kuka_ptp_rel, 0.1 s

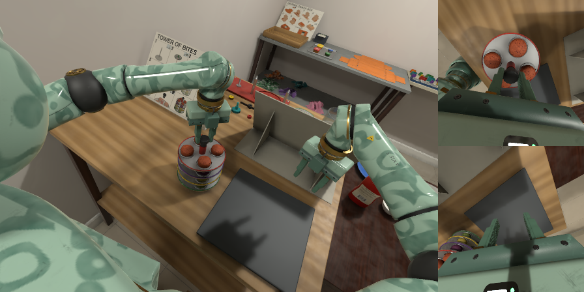R joints 112 59 -94 90 -124 119 21, 525 -376 176, 0 0 -100, -51 -86 0, 52. L joints 101 -4 -74 64 132 -133 -26, 527 -57 187, 0 0 -100, 62 -79 0, 30. Torso joints 273. Base. Camera 98 -188 605, 70 13 -70, 34 -93 16

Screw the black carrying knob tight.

L: PTP_REL {A1 -1.17, A2 -0.76, A3 2.07, A4 -0.43, A5 -0.22, A6 -2.88, A7 -9.82}
L: GRIP(18.3)
